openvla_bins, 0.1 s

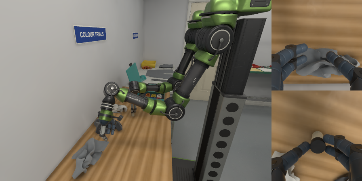R -23 159 1136, 0 93 38, 18 37 -91, 24, tips 0 -21 145, 12 20 147, -12 22 146. L -143 231 732, 1 92 38, -30 37 -88, 33, tips 0 26 145, 12 -25 146, -12 -24 146. Base. Camera 1494, 0 -92 -38

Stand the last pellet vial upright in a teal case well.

128 128 128 128 128 128 30 128 130 128 128 126 128 128 127 128 128 128 128 128 128 128 68 128 128 128 128 128 128 128 128 128 128 128 128
